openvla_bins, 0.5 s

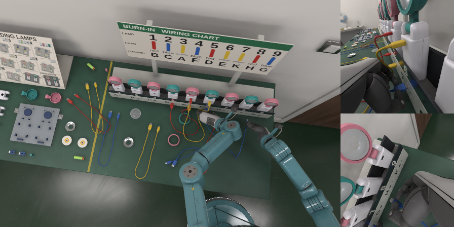R 355 39 1259, -72 -52 46, 52 3 85, 1, tips 19 35 107, 18 58 108, 7 45 65. L 179 -10 1367, 3 -31 95, 99 11 1, 4, tips 15 -33 106, 18 -59 109, 7 -45 63. Base. Camera 1357, 1 -24 -97

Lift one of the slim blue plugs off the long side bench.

128 128 128 128 128 128 0 128 128 128 128 128 128 128 128 128 128 127 128 128 128 128 0 128 128 128 128 128 128 128 128 128 128 128 128
